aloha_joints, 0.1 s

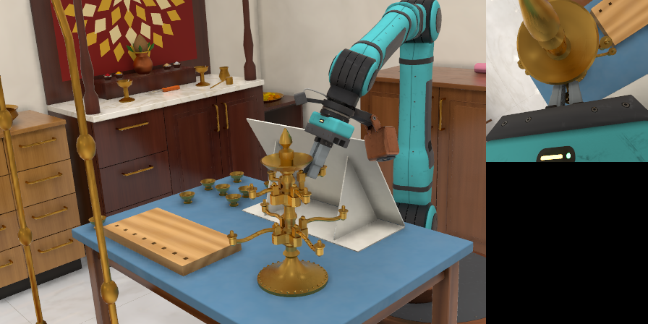R joints -44 -9 110 -21 58 -132, 526 354 240, 47 4 -88, 7 -100 -1, 8. Base. Camera 1002 1486 642, -27 -92 -29, -95 30 -7
[-0.765, -0.162, 1.916, -0.361, 1.017, -2.306, 0.08, 0.000, 0.000, 0.000]

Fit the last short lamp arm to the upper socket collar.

[-0.764, -0.160, 1.919, -0.359, 1.015, -2.306, 0.00, 0.000, 0.000, 0.000]
